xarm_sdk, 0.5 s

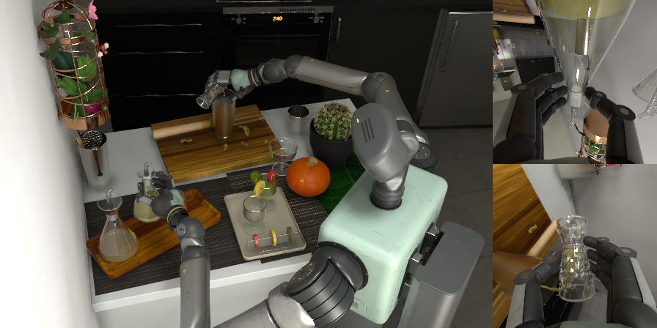R 829 -396 253, 79 42 -45, 39 24 89, 32, tips 0 -26 145, 23 22 146, 0 24 146, -23 22 146. L 733 38 211, 94 -35 -3, 35 94 5, 25, tips 0 24 145, 23 -24 146, 0 -18 146, -23 -20 147. Base. Camera -203 923 1403, 42 -62 -66, -82 -57 2
right.set_servo_cartesian([828.5, -396.3, 253.1, 116.8, 1.4, 118.6])
right.set_gripper_position(218)
right.move_thumb(0.0, -25.8, 145.0)
right.move_index(23.0, 21.7, 146.1)
right.move_middle(0.0, 24.2, 146.3)
right.move_ring(-23.0, 22.1, 146.3)
left.set_servo_cartesian([732.9, 38.4, 210.6, 118.8, 86.5, 98.3])
left.set_gripper_position(166)
left.move_thumb(0.0, 24.2, 144.7)
left.move_index(23.0, -24.1, 146.2)
left.move_middle(0.0, -18.2, 146.0)
left.move_ring(-23.0, -20.2, 146.6)
base.move(0.0, 0.0, 0.0)

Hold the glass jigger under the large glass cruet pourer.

right.set_servo_cartesian([828.4, -405.2, 258.8, 107.0, -16.7, 119.8])
right.set_gripper_position(116)
right.move_thumb(0.0, -10.2, 140.5)
right.move_index(23.0, 13.2, 143.4)
right.move_middle(0.0, 15.6, 143.9)
right.move_ring(-23.0, 14.6, 144.0)
left.set_servo_cartesian([732.4, 40.9, 172.3, 172.3, 86.9, 151.8])
left.set_gripper_position(69)
left.move_thumb(0.0, 9.1, 139.7)
left.move_index(23.0, -14.5, 143.8)
left.move_middle(0.0, -8.6, 142.4)
left.move_ring(-23.0, -12.2, 144.1)
